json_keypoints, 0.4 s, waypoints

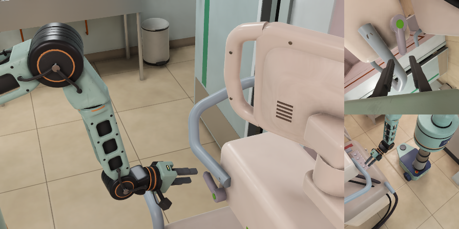R -32 -686 1016, 10 -94 -32, 26 33 -91, 32. Camera -856 -324 1842, 78 -28 -57, -35 -94 -1
{"arm": {"points": [-44.2, -572.8, 1053.8, -39.2, -694.6, 1039.1, -25.7, -677.4, 992.3]}}

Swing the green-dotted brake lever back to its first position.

{"arm": {"points": [-48.5, -611.0, 1011.3, -51.2, -733.6, 1015.0, -33.6, -724.6, 967.3]}}
